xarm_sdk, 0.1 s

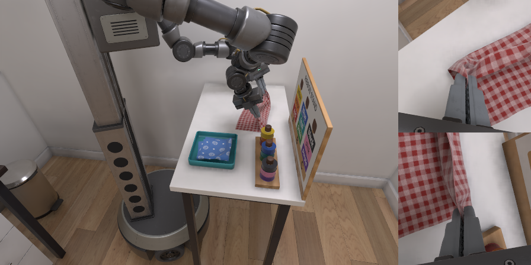R 489 -123 860, 47 -3 -88, 79 -42 44, 2. L 592 50 863, 30 -37 -88, -92 -35 -17, 2. Base. Camera 122 -893 1451, 11 77 -63, 98 -19 -6
right.set_servo_cartesian([488.8, -122.7, 860.2, 153.5, -10.2, 67.1])
right.set_gripper_position(13)
left.set_servo_cartesian([591.7, 50.1, 863.1, -169.0, -26.5, -74.2])
left.set_gripper_position(14)
base.move(0.0, 0.0, 0.0)

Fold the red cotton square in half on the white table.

right.set_servo_cartesian([475.4, -116.4, 852.8, 153.1, -9.9, 65.7])
right.set_gripper_position(0)
left.set_servo_cartesian([580.2, 55.4, 854.9, -172.9, -25.8, -71.4])
left.set_gripper_position(19)
